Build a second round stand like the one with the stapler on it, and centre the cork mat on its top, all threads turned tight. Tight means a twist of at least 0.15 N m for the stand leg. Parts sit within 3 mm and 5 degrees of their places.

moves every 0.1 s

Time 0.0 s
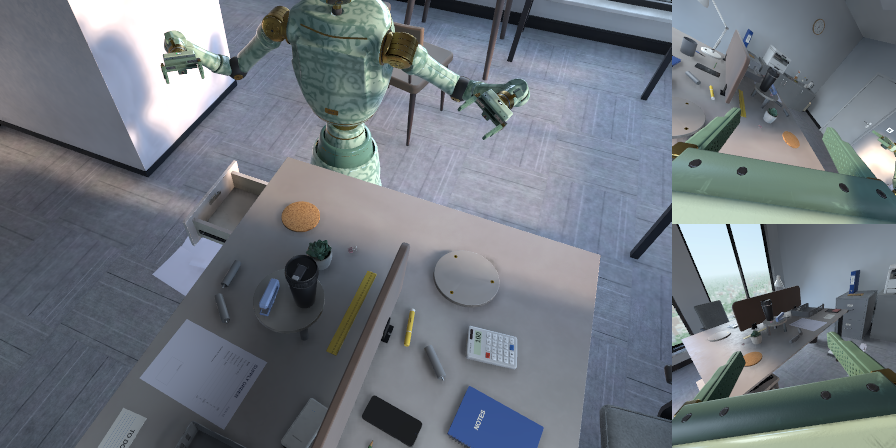C552 R361741599535507407407492464110e388783681 L602740541422506437439464571110e614772630

R500500500500500500497
R504501498502500499500 L501503498503500500500
R511503494505499497493 L504507495508499499492
R523507488510498493500 L509514491517497498500
R535511483515498490492 L513522486525494497494
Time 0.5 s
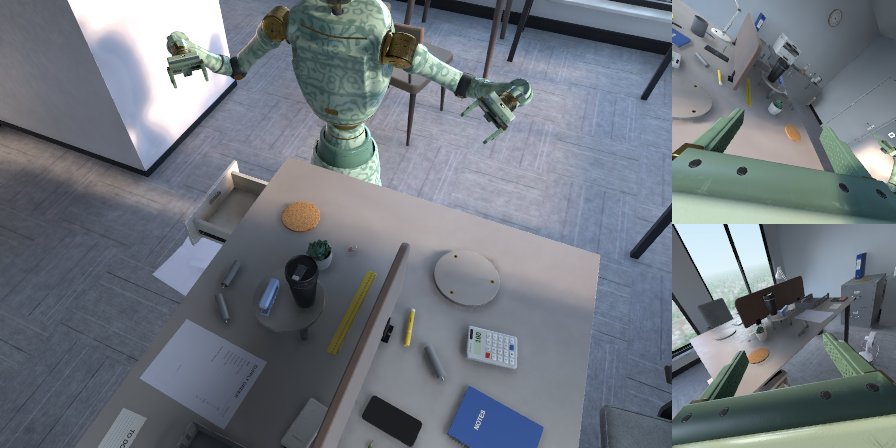C552 R368743595538515409407503462092e388783681 L605745537425520437437452561096e617768629

R542513479519498488500e498500495 L516528481531490496500
R546515476521498486492 L519531479534487495493
R548515475522499486500 L520532479534484495500
R548515476522500486492 L521533479533481494493
R549515476523500487500e489493476 L522532479532478493500
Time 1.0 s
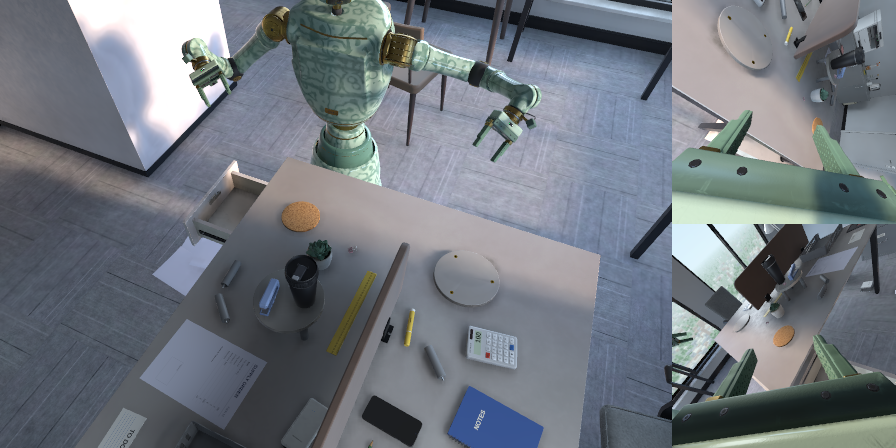C552 R393752582546539420414540470076e385782676 L615762526445563445423436504082e626751623

R549514476523500487492e489493468 L523531479530476491493
R549514476523501487500e491492464 L523531479527474490500
R548514476523502488492e495493459 L522530481524472489494e500483469
R548513477524503489500e499493454 L523528481522470488500e497486466
R549513477524503489493e505494450 L524528480520469487493
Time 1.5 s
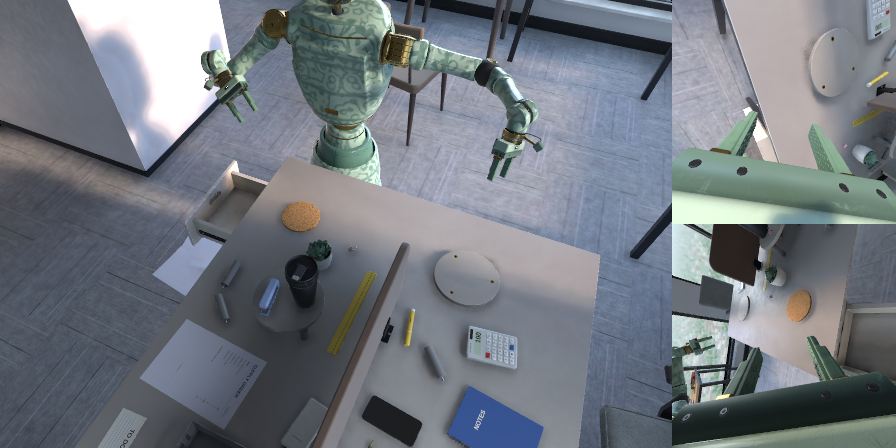C552 R420760569554560441425566498053e382778656 L628779515483592465430464438062e628739607

R546512477523503490500e510495451 L524527480516468485500
R545512479523503491497e514496452 L524526481514467483494
R537509483519503493500e515496461 L523523482510469482500
R525506488513502496500e512497474 L521521482507471482500
R513503494507501498500e505498488 L517516486504477485500e477479459
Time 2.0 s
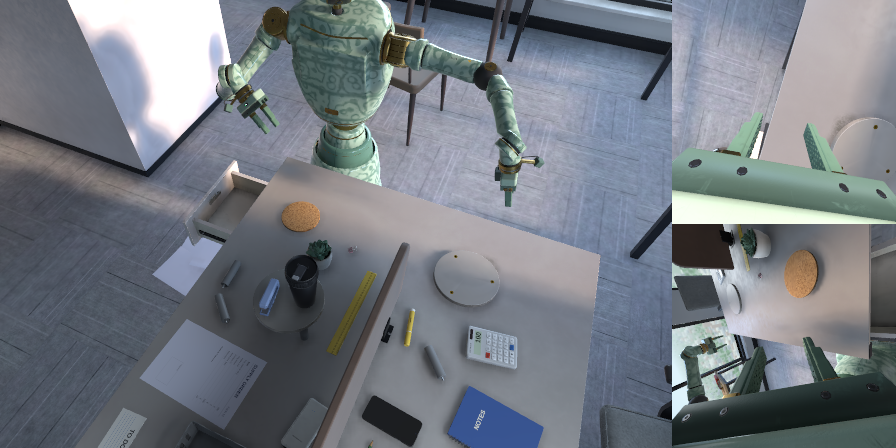C552 R439766560560569459435571526050e388776634 L640793504525596489471497404056e621727583

R505501498e503500495 L512510491502484489500e481484469
L507503495500491494500e488491483
L503501499500497498497
R500499501 L501499500500500499497
L500499500500500500497
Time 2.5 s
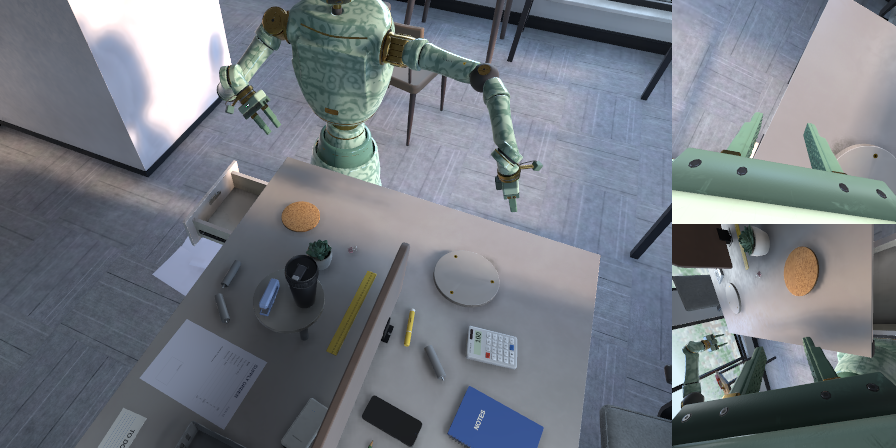C552 R440766559560569460435571526050e389776633 L642795503534594494482500402056e615722575

hold
hold
L500500501500500500497
hold
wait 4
L500499501
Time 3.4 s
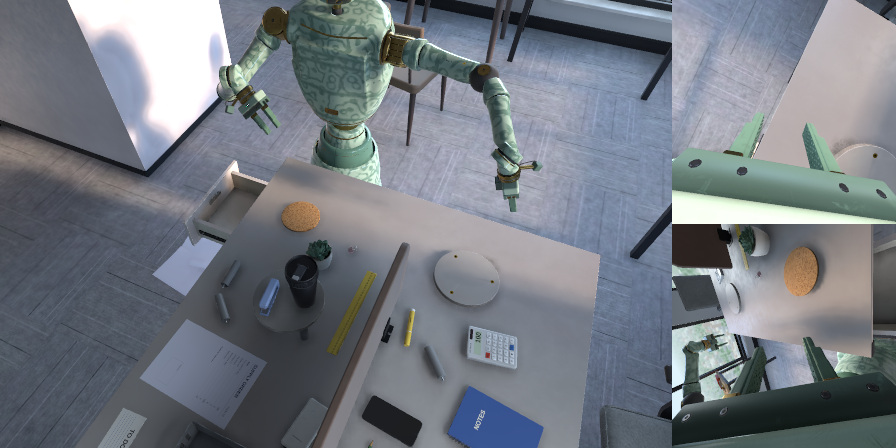C552 R439766559560569460435571526050e389776633 L642795503534594494482500402053e615722574

hold
L500499501
hold
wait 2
B499502498
B497506495
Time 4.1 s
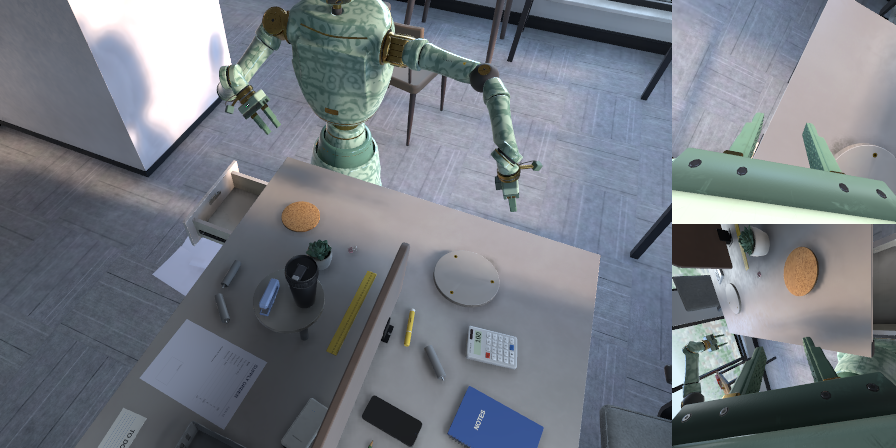C552 R439766560560569460435571527050e390776633 L642795502534594494482500402053e615722575

B495511491
B494514487
B492518484
B491522481
B489525477
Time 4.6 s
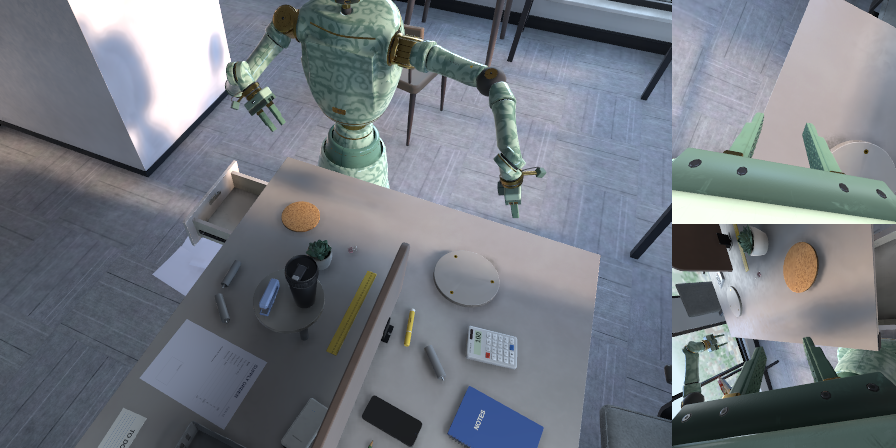C552 R444766564557569456437571530050e397776639 L643795494533594492476500403053e620722569

B488529474
B486532472
B485535470
B484538467
B484540464
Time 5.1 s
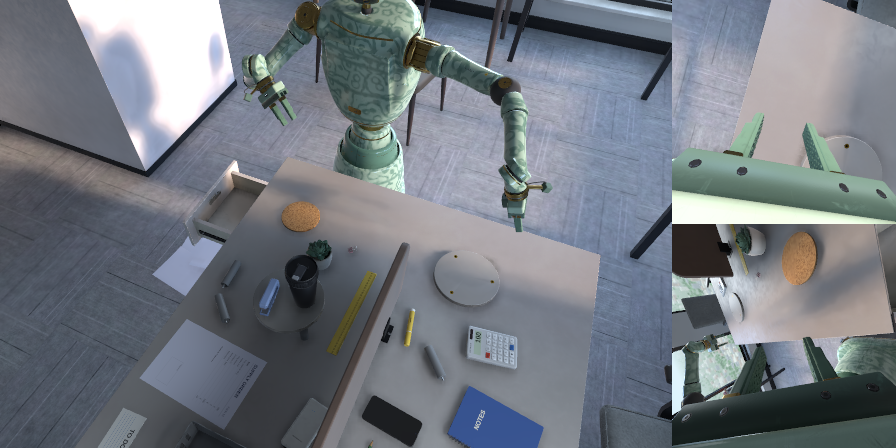C552 R454766571552569450441571537050e415776651 L643795479532594488465500406053e628722556

L501500500 B483541463
B482543462
B482545461
B482545461
B481546460
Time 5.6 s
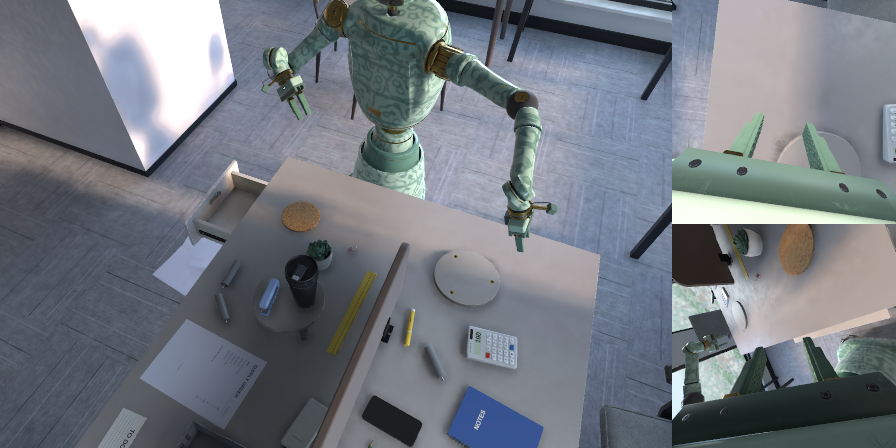C552 R466766578544569443447571546050e440776663 L640795460530594484452500412053e637722538

B481546459
B481546459
B481545460
B482545461
B483543463
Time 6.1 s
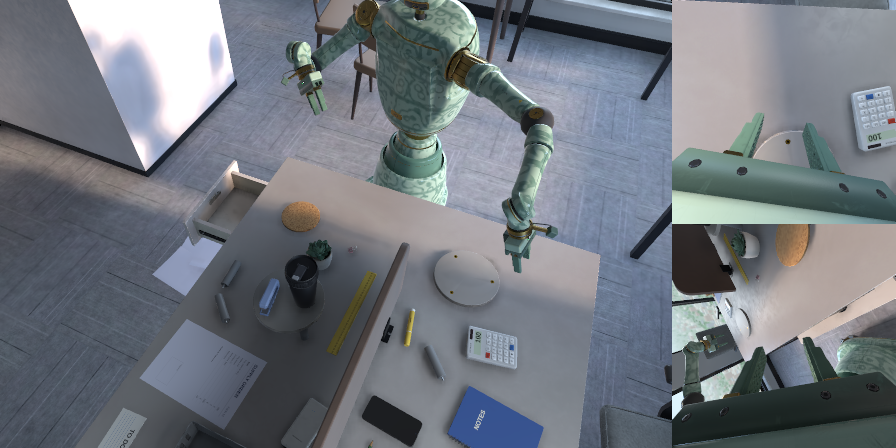C552 R481766584534569437454571553050e467776672 L635795440527594479439500421053e643722519

B483541464
B483538465
B484537467
B486534471
B487531473
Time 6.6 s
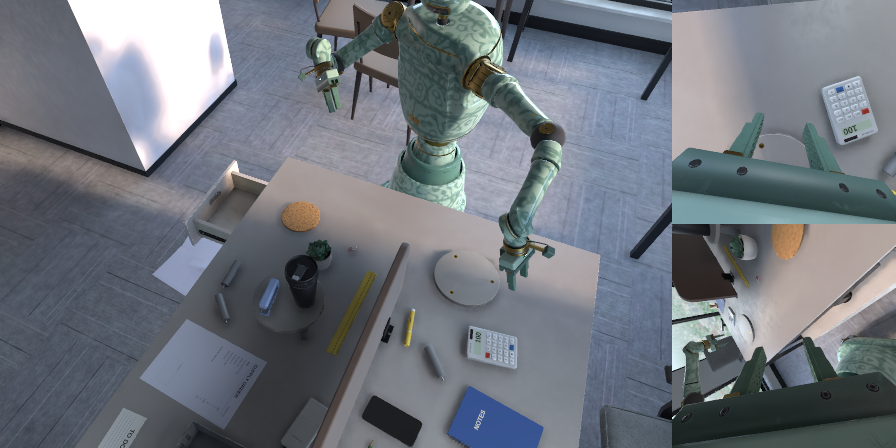C552 R493766587526569433461571559050e491776676 L628795425524594476430500429053e646722501

B488528475
B490524478
B491521482
B493517485
B494513488
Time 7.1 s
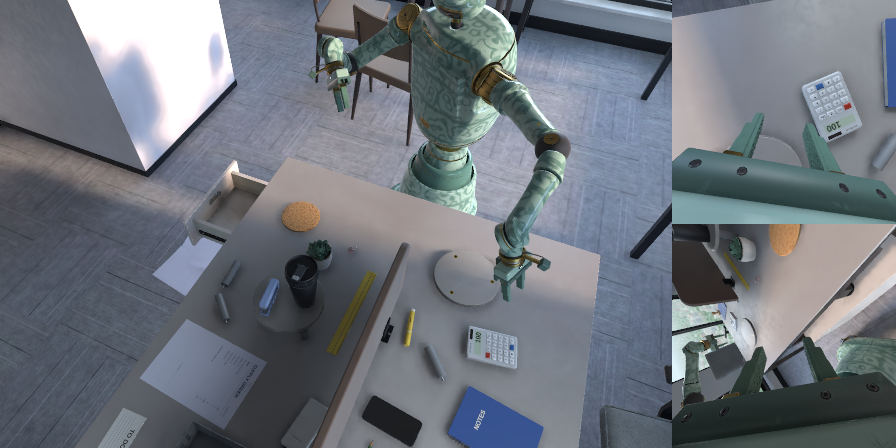C552 R500766588521569431466571561050e506776677 L623795417522594474425500434053e647722491

B496509492
B498505496
hold
hold
hold
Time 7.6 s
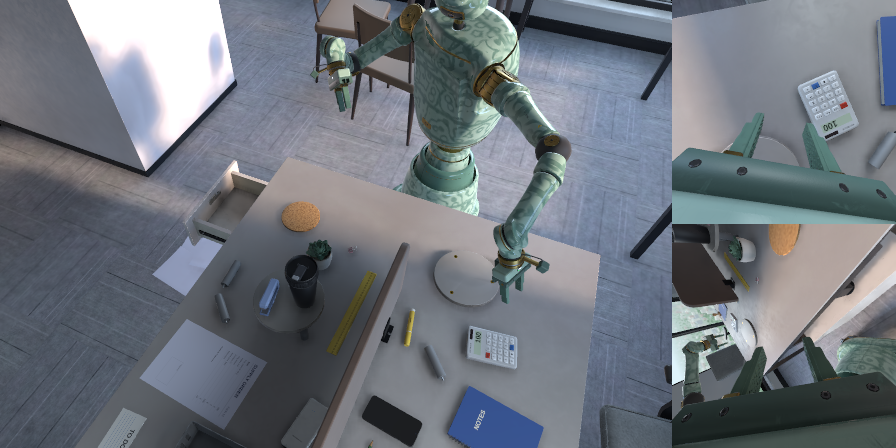C552 R501766588521569431466571562050e509776677 L622795416522594474424500435053e647722489

hold
hold
B499502499
B496508494
B492516487
B488525481
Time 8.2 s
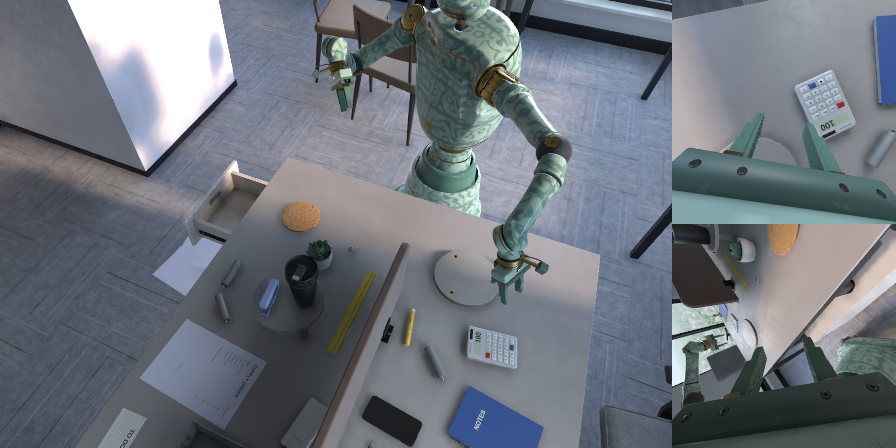C552 R504766589519569431468571562050e513776677 L621795414522594473423500437053e647722486

B485531477
B484535474
B484535473
B484534474
B486529478
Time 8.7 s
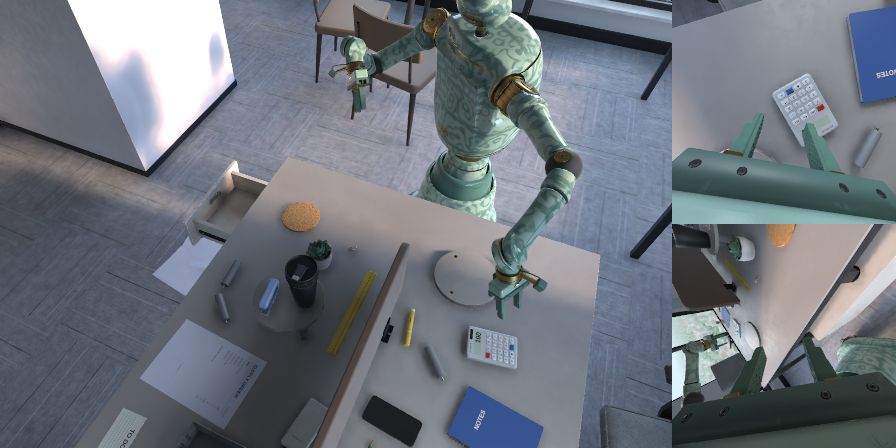C552 R515766587513569429473571565050e534776674 L617795403519594472417500444053e649722471

B489523483
B493514489
B497507495
B500508494
B500516487
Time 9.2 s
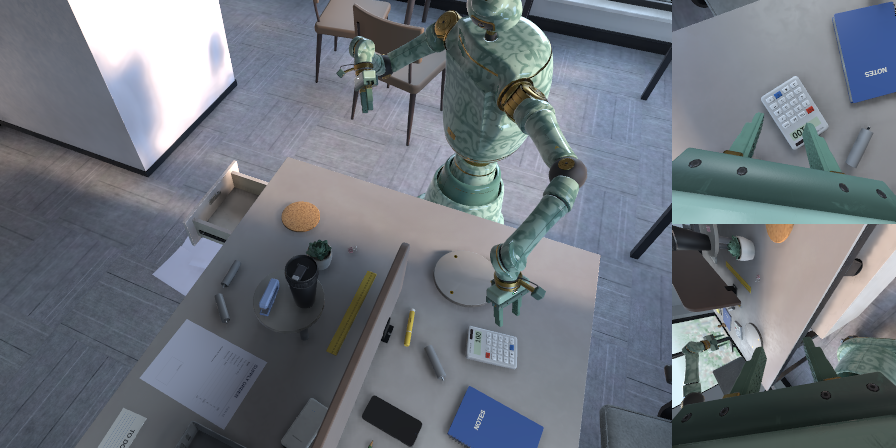C552 R521766586510569429477571566050e543776672 L614795397518594471415500448053e649722464

B500527477
B500537470
B501543465
B501546463
B501546462
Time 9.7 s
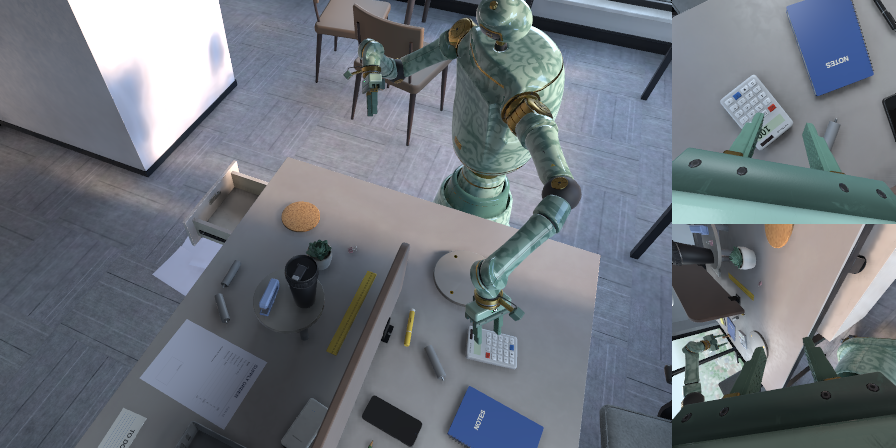C552 R526766580501569428484571568050e557776664 L596795382514594469409500458053e639722445

B501543464
B501537469
B500529477
B500519484
hold
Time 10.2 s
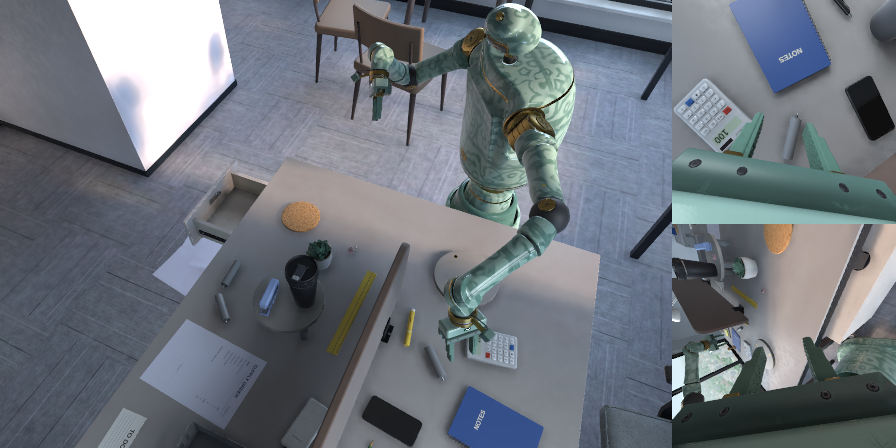C552 R529766575494570428491571570050e569776655 L578795370511594468405500468053e627722429

hold
hold
hold
hold
hold
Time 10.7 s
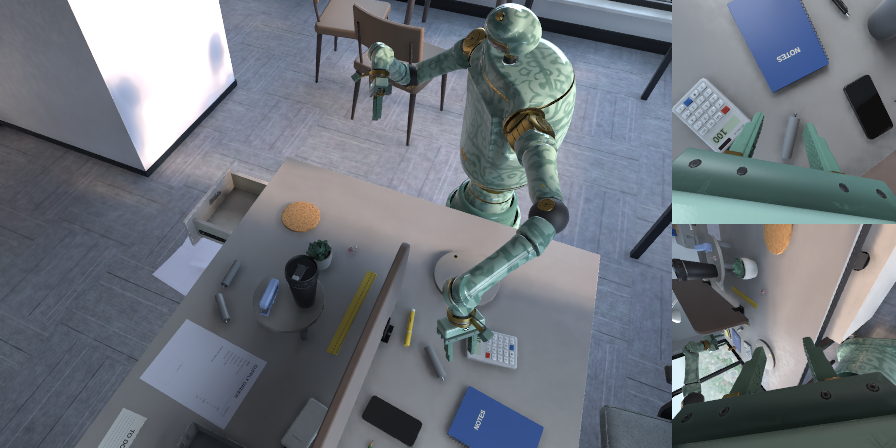C552 R529766575494569428492571570050e569776655 L578795370511594468405500468053e627722429

hold
hold
R501498500 L501499500
Re494504500 Le504508499
Re489508499 Le506514498
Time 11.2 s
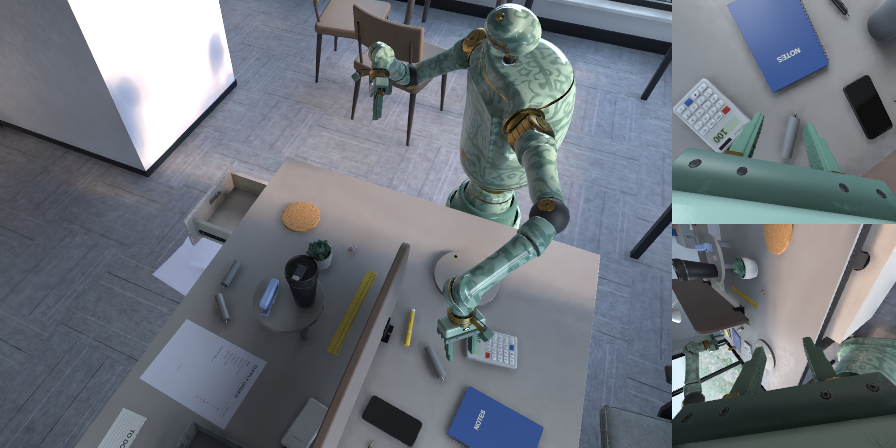C552 R529765576494569428491571570050e568776655 L578795371511594468405500468053e628723429

Re487510499 Le507519498
R500499500e487508499 Le506519498
Re488508499 Le505519499
R501500501e490507499 L500500500e503515499
Re493505499 Le501509499
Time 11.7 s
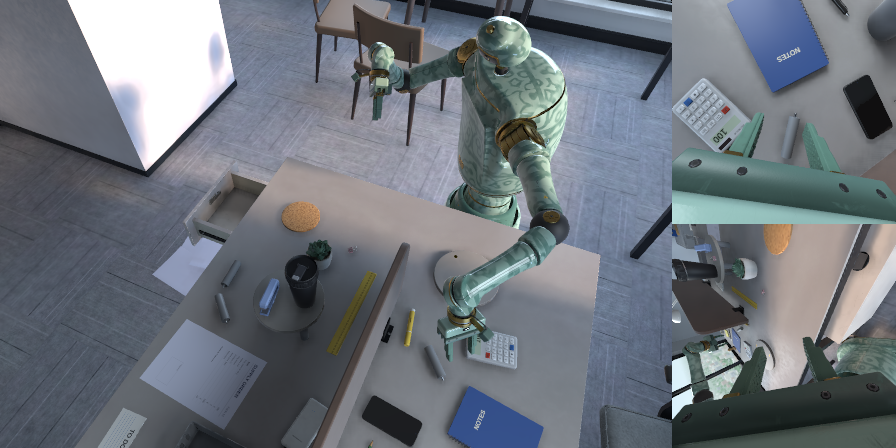C552 R529766576494569428492571570050e562781654 L578795370511594468405500468053e631733428

hold
hold
hold
hold
hold
R500500500
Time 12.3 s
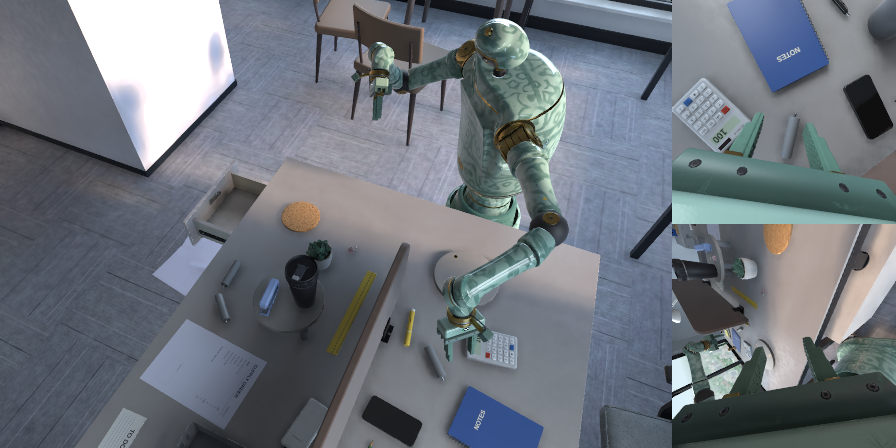C552 R529766576494569428492571570050e561781654 L578795370511594468405500468053e631734428

L502499500
L503500499500499500500
L505500498500498500500
L508501497500498500500
L511502497499498500500
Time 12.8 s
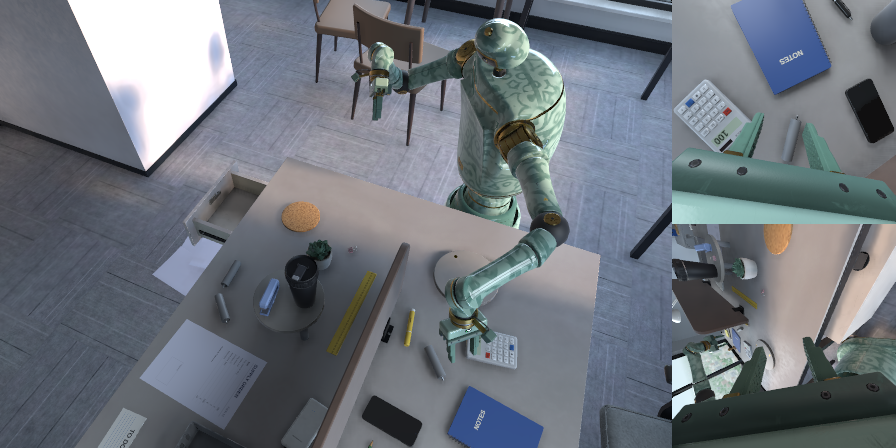C552 R529766576494569428492571570050e561781654 L580795370511594468406500466053e632735428

L512503496499497500500
L512505497500497500500
L511507498500497499500
L510510499500497499500
L508512501501497500500e503504500
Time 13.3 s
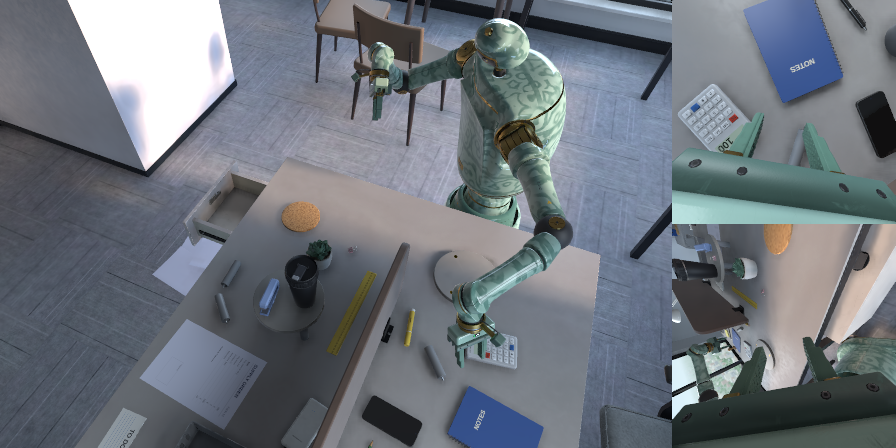C552 R529766576494569428492571570050e561781654 L585799368514594468408500461053e636738428

L505513503501498500500e501502500
L500514505501499500500e497497500
Re500499500 L496515507e498522501
L492515509502500500500e497530502
L481518514502502500500e491532503
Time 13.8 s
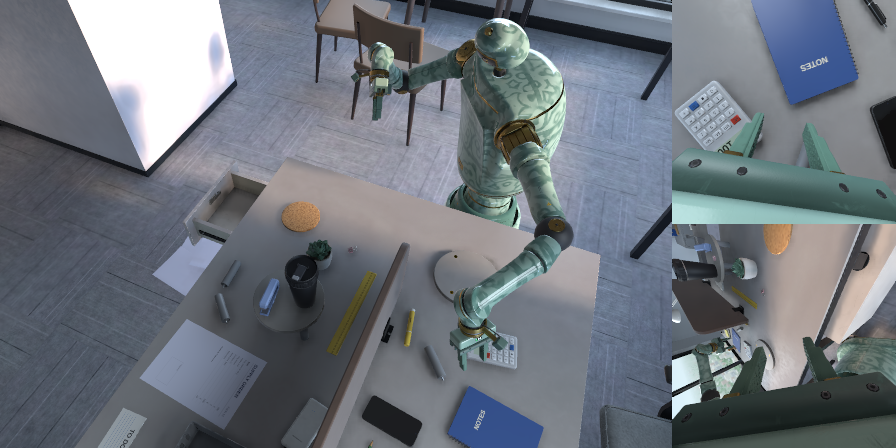C552 R529766576494569428492571570050e561781654 L588805369515594470409501458053e637741428

L470519518502504500500e483529503
L464515520501505500500e480522503
L466509517500505501500e481514502
L475503511499504501500e485506501
L481501508499503501500e488503501
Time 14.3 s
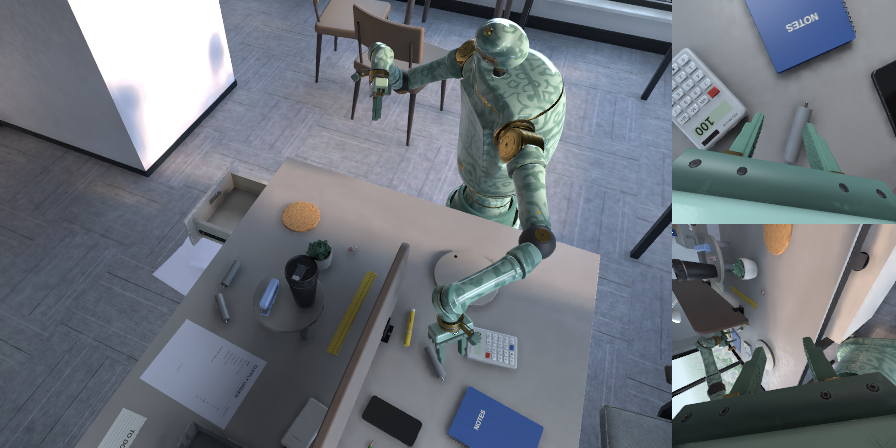C552 R529766576494569428492571570050e561781654 L574812377513595470407501464053e629750429

L483499507499503501500e491502501
L485498506499503500500e491502501
L488498505499502500500e492501501
L491498503
L496499502
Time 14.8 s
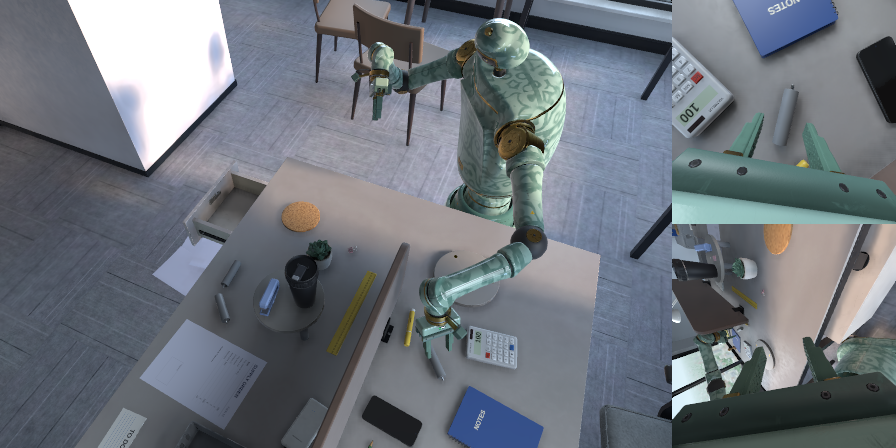C552 R529766576494569428492571570050e561781654 L566811380511594468405500468053e624751430

L499499501
L500499500
hold
L501500500500501500500
L501501500
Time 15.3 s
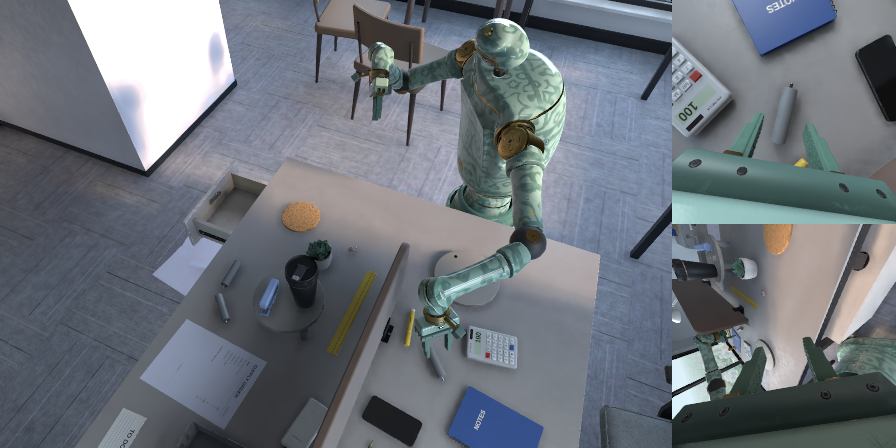C552 R529766576494569428492571570050e561781654 L566811380511594468405500468053e624751430

L500506498
L500513496499500501500
L501522494499501501500
L502526493
L502524493
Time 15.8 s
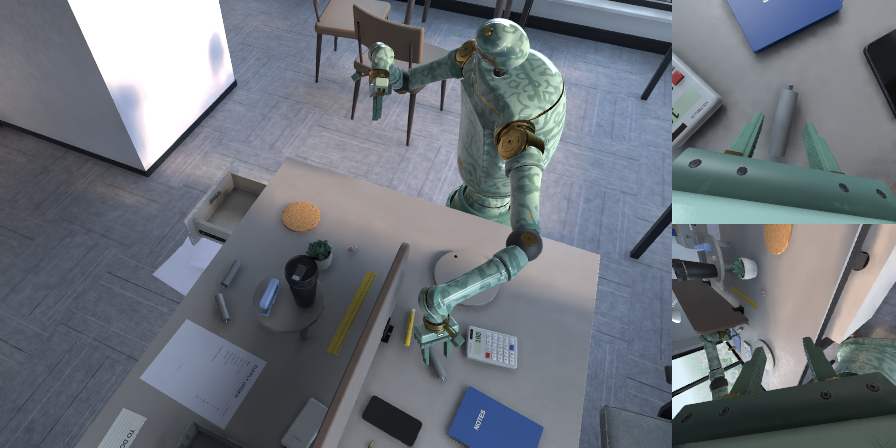C552 R529766576494569428492571570050e561781654 L566820377510594467405499469053e622756431

L502519494
L501511496
L501505498
hold
hold
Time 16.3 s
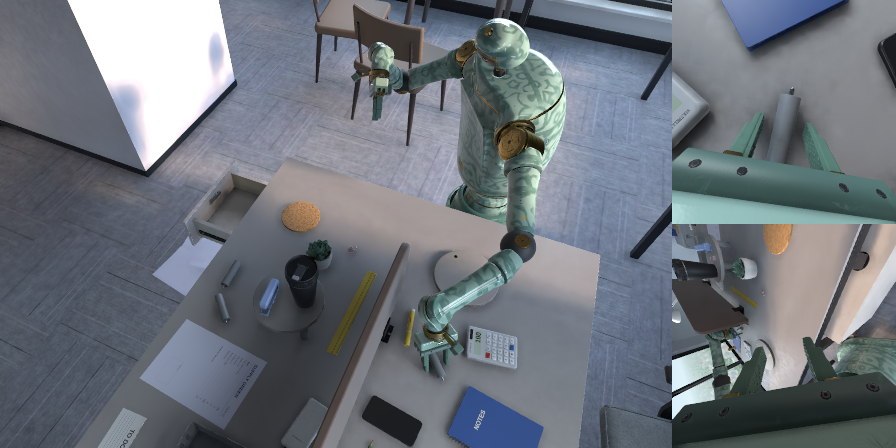C552 R529766576494569428492571570050e561781654 L566826375510594467405499469053e620759433

L500499500500500500460
L501499500500500500460
L501500500500500500460
L500500500500500500475
hold
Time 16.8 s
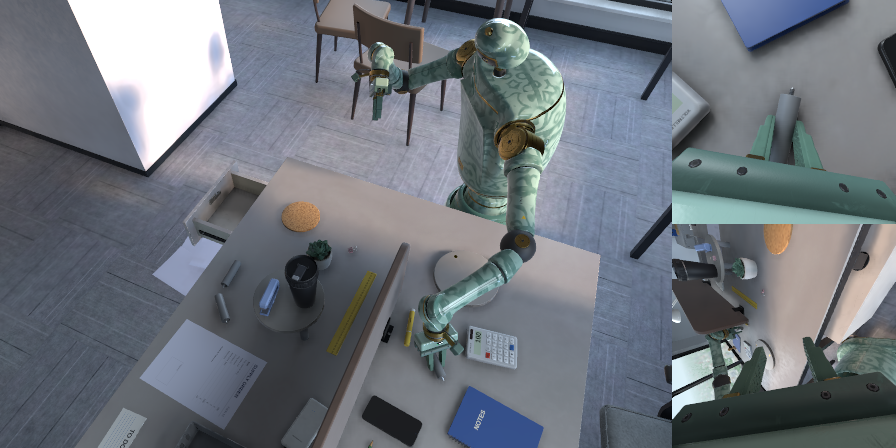C552 R529766576494569428492571570050e561781654 L566826375510594467405499469025e620759433

hold
L501499500
L500494502
L500488505
L501482512501501500500
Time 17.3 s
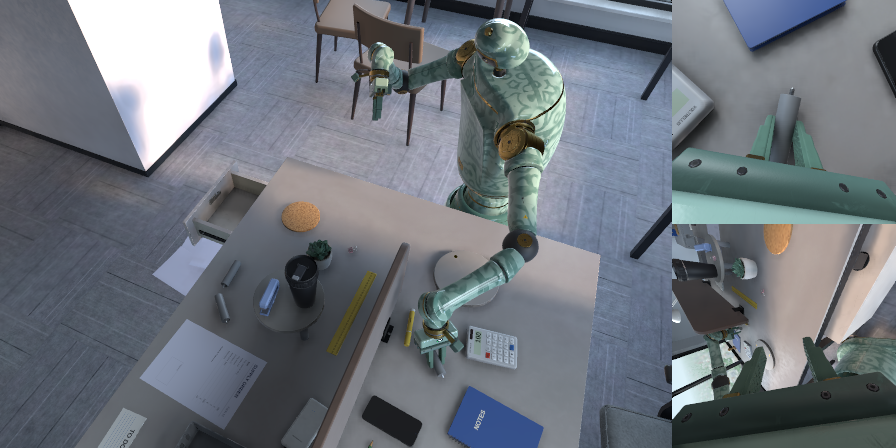C552 R529766576494569428492571570050e561781654 L566823377510594467405500470025e621758432

L503479520503501501500
L506478530505501501500
L509479537506501502500
L513482544508502503500
L516486550510502503500
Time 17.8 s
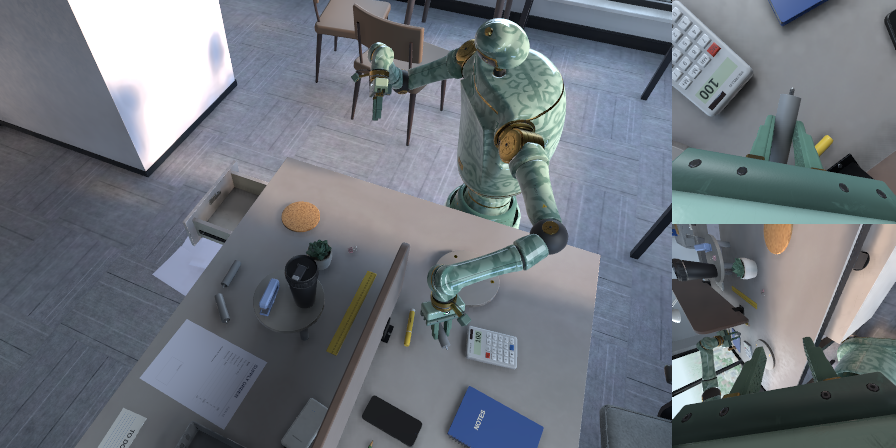C552 R529766575494569428492571570050e561781654 L571812396506597476404499473025e634742428

L517489553511502503500
L518490553511502503500
L518490554511502503500
L516490554511502503500
L510491552511503503500e514485505
